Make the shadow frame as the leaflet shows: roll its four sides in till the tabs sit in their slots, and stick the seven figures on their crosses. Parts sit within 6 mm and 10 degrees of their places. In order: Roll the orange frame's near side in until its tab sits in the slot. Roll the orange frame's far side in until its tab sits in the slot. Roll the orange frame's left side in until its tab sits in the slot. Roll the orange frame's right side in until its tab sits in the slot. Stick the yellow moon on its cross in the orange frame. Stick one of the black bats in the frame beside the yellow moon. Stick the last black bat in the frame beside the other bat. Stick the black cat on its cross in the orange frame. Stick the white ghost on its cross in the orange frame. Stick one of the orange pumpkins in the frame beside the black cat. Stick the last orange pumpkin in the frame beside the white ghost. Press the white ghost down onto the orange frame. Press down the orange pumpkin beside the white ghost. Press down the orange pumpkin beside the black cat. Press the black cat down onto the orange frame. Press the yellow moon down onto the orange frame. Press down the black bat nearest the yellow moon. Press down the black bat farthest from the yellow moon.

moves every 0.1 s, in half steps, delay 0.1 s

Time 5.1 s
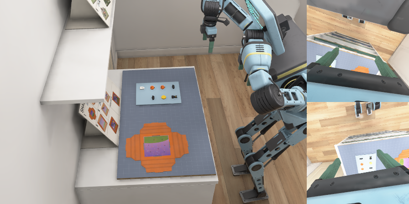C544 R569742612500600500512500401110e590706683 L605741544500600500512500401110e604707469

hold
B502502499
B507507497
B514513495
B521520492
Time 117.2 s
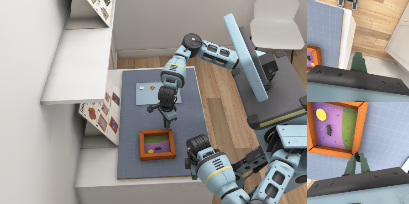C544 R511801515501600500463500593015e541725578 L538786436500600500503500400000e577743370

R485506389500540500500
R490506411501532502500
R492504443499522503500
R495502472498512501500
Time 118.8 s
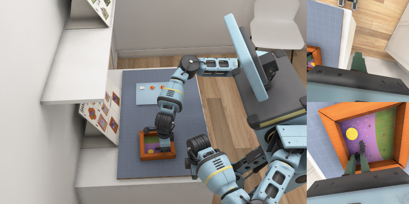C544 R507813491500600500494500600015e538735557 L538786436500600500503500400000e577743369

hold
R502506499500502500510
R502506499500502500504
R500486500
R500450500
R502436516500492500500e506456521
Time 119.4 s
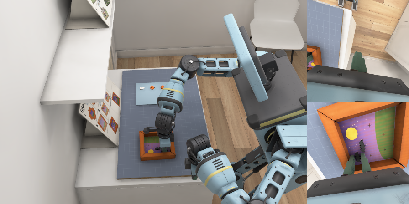C544 R507811491500600500495500600019e538732557 L538786436500600500503500400000e577743369

R509460548500476500500
R512482583500462500500
R518488607500452500500
R520486617502448499500
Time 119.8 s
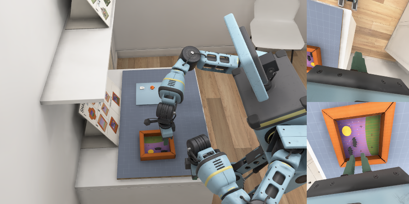C544 R509803503500600500474500597019e540726574 L538786436500600500503500400000e577743369

R521488621502446499500
R521492621502444499500e535492613
R521494621501444497500e543498610
R521494621501444497500e551504609
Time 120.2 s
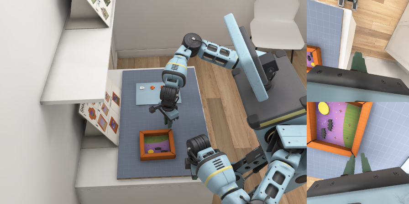C544 R514800529499600500438500578019e548725598 L538786436500600500503500400000e577743369

R521498621502444499500e558510606
R519500622500444500500e563514597
R521502621500444500500e569518591
R521504621502444499500e576520586
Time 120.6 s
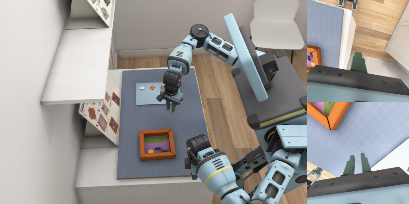C544 R519800555500600499411500547019e562728620 L538786436500600500503500400000e577743369

R520506619502444499500e578522576
R519504611502448499500
R517506595502456499500
R512506566502468499500
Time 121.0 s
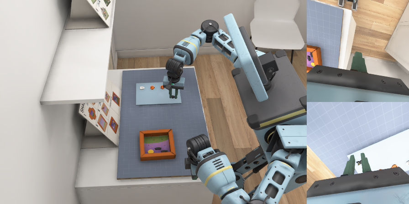C544 R524801579500600500400500509019e578733635 L538786436500600500503500400000e577743369

R505504539500482500500
R502500516500492500500
hold
R500500500
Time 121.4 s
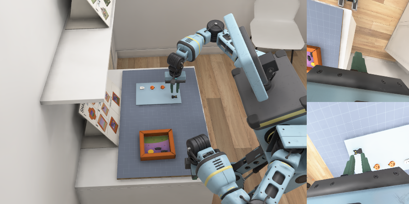C544 R526802587500600500400500497019e582735637 L538786436500600500503500400000e577743369

hold
hold
R499516498500500500531
R499532498500502500500
R499538498
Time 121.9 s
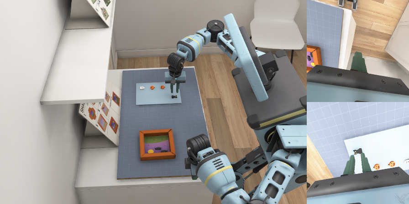C544 R525804587500600500400500497026e581736637 L538786436500600500503500400000e577743369

R500536500
R500528500
R500520500
R500512500
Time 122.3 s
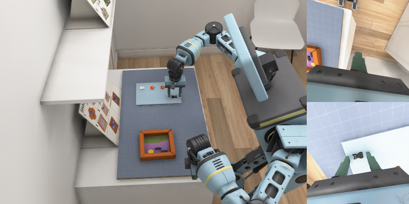C544 R525811587500600500400500498050e580738637 L538786436500600500503500400000e577743369

hold
hold
hold
R500498500500500500477
